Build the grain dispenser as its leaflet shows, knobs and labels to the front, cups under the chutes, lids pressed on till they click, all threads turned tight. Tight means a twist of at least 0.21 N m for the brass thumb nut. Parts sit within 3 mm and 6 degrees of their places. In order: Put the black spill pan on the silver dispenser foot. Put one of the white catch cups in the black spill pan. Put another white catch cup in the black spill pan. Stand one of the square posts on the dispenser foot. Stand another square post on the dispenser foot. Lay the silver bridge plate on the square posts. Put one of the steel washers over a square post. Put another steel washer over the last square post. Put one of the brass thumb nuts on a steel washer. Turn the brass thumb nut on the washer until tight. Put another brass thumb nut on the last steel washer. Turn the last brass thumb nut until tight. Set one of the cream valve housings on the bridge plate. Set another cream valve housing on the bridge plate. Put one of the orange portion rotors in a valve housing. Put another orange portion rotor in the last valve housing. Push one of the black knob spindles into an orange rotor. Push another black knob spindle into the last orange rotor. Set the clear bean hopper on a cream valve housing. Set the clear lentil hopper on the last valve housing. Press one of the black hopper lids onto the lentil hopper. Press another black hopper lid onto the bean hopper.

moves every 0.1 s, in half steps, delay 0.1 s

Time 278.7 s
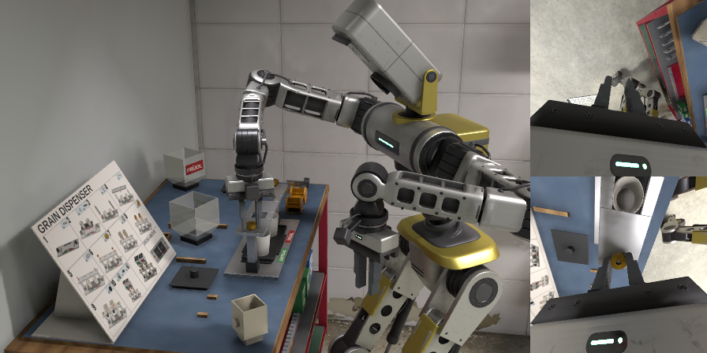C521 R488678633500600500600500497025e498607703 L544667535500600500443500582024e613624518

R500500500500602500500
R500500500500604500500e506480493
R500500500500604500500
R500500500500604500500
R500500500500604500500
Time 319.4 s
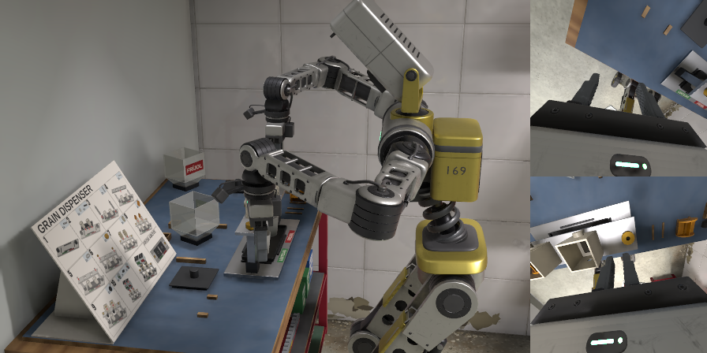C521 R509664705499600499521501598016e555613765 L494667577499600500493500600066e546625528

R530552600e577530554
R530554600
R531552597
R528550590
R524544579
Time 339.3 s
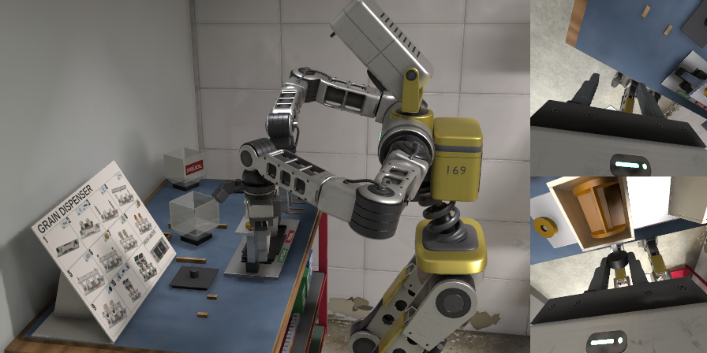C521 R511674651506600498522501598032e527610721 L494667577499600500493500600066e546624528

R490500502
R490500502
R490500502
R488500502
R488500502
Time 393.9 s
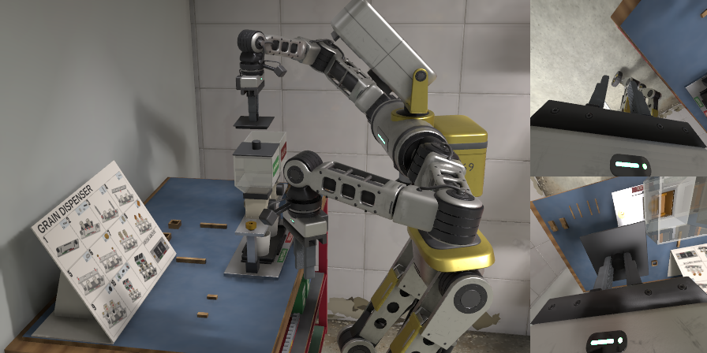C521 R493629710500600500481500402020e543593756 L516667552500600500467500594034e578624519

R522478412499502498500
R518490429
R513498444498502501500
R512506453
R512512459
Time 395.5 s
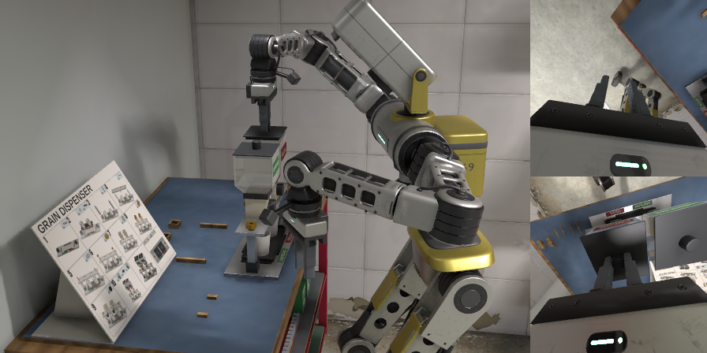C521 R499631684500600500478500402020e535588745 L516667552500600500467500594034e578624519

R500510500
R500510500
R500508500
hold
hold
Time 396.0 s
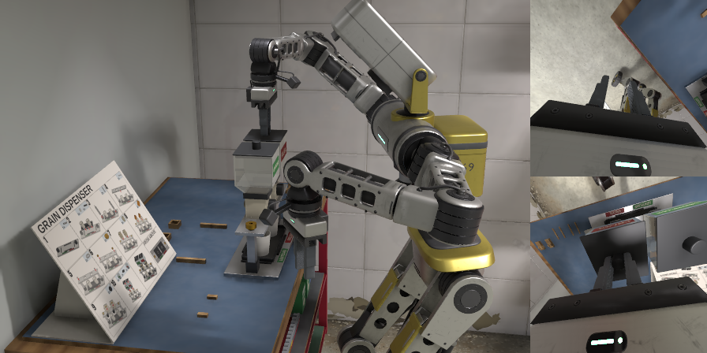C521 R499633683500600500478500403020e535589745 L516667552500600500467500594034e578624519

R500508500
R500514500
R500518500
R500522500
R500524500
R501524502
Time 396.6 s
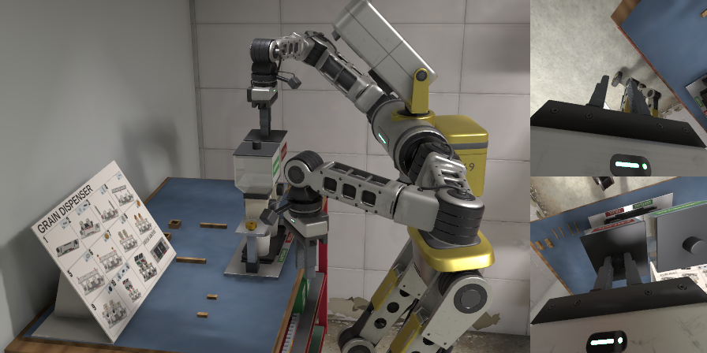C521 R499634683499600500478500403020e535589746 L516667552500600500467500594034e578624519

hold
R499522503
R499512503
R501502502
R501500502e503492497
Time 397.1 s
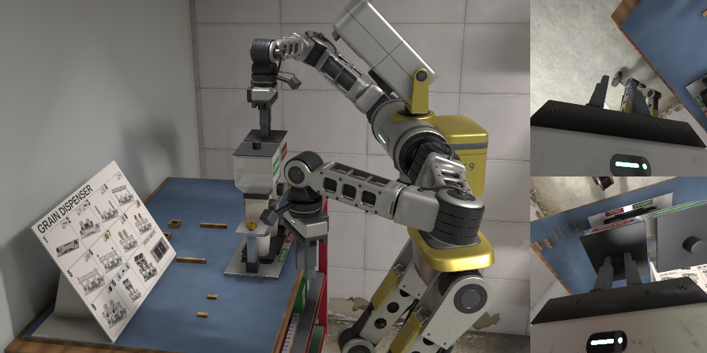C521 R499634683499600499478499403020e535589746 L516667552500600500467500594034e578624519

hold
hold
hold
R502500499502500499514
hold
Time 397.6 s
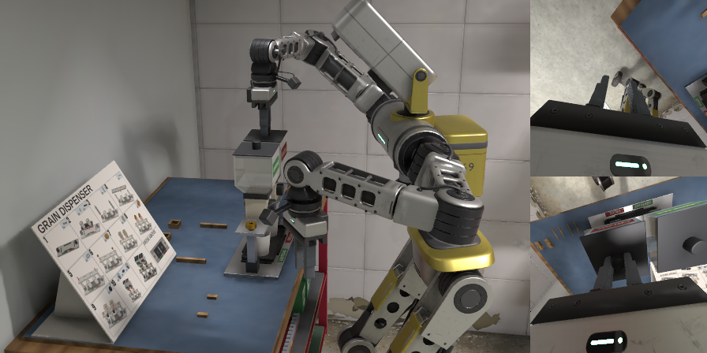C521 R499634684499600499478499403020e536588746 L516667552500600500467500594034e578624519

R500500500
R498498501
R500490500
R502480499
R500474500
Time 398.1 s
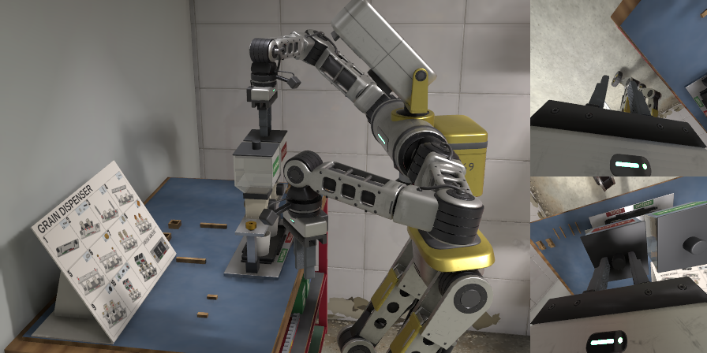C521 R499633684500600500478500403034e536588745 L516667552500600500467500594034e578624519

R500474500
R501476502
R501476502
R501474504
R502476506
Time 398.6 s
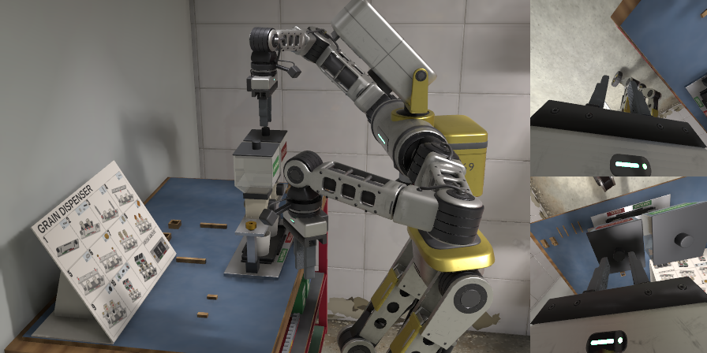C521 R500625684500600500478500403034e537585744 L516667552500600500467500594034e578624519

R503488514
R506502521
R508510525
R508510525
R509510524
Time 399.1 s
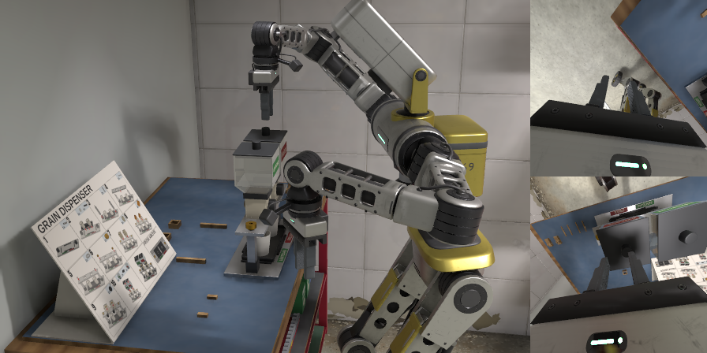C521 R501624689500600500478500403034e539587748 L516667552500600500467500594034e578624519

R509512524
R508512527
R509514529
R514524542
R519534559
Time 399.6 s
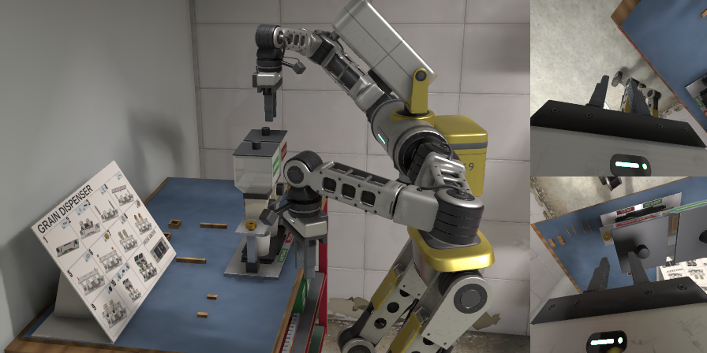C521 R504627696499600500478500403034e544592756 L516667552500600500467500594034e578624519

R524546579e549546560
R530556589
R532560595
R530562595
R530564594
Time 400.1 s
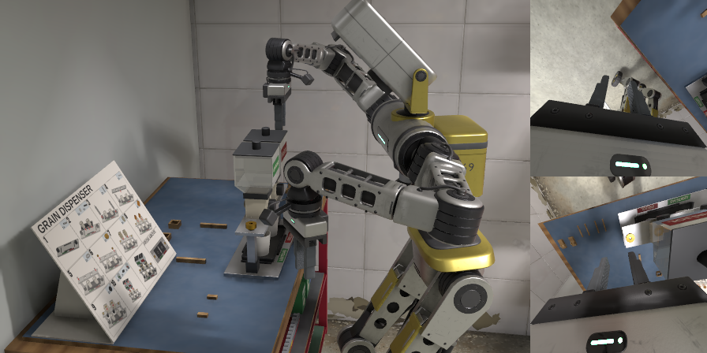C521 R512642719499600500478500403034e560610772 L516667552500600500467500594034e578624519

R532564593
R532564595
R532562593
R529558585
R525552576
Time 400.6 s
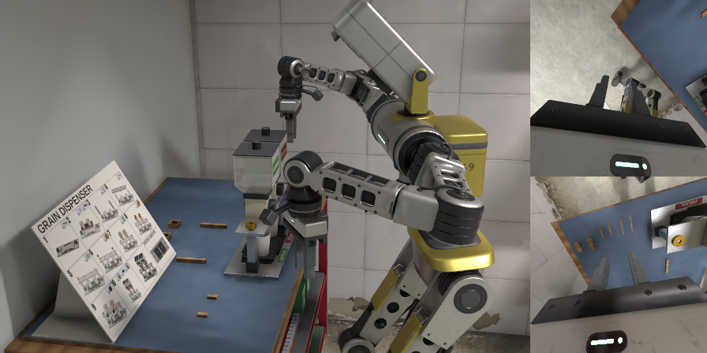C521 R521659744500600500478500403034e581632778 L516667553500600500467500594034e578624519

R517538556
R509522535
R505510518
hold
hold
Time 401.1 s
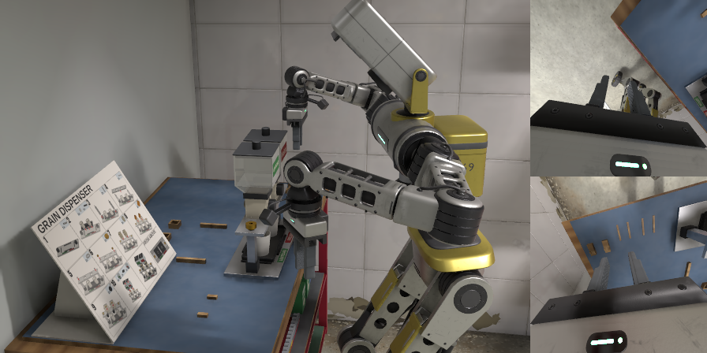C521 R525667755500600500478500402034e589637777 L516667552500600500467500594034e578624519

hold
hold
hold
hold
hold
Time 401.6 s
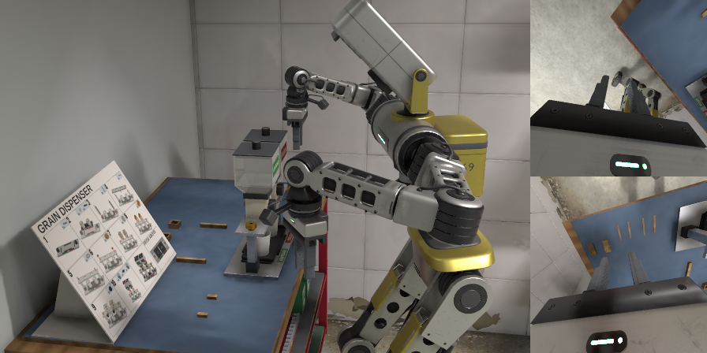C521 R525667755500600500478500403034e589637777 L516667552500600500467500594034e578624519

hold
hold
hold
hold
hold
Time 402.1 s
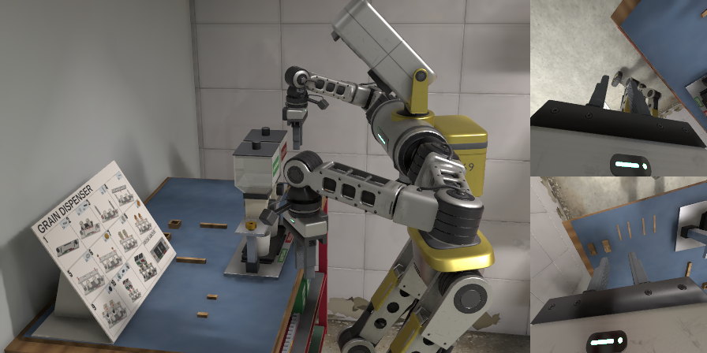C521 R525667755500600500478500403034e589637777 L516667552500600500467500594034e578624519

done
